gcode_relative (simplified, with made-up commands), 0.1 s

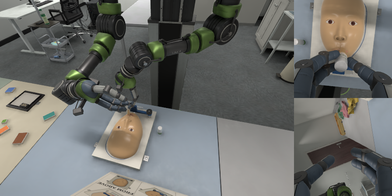R 477 -52 1097, 0 98 -20, -21 -20 -96, 30, tips 0 -24 145, 12 23 147, -12 23 147. L 358 -108 940, 29 4 -95, 2 -100 -4, 10, tips 0 14 145, 12 -14 146, -12 -12 146. Base. Camera 736 121 1425, -65 -23 -72, -28 96 -5

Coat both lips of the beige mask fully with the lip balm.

T1 G91 G1 X0.0 Y0.0 Z0.0 A0.0 B0.0 C0.0 S29.8
T2 G91 G1 X0.2 Y6.6 Z-1.0 A-1.8 B0.0 C0.0 S0.0
T2 M100 (thumb) 0.0 -1.1 -0.6
T2 M100 (index) 0.0 1.0 -0.5
T2 M100 (middle) 0.0 1.0 -0.5
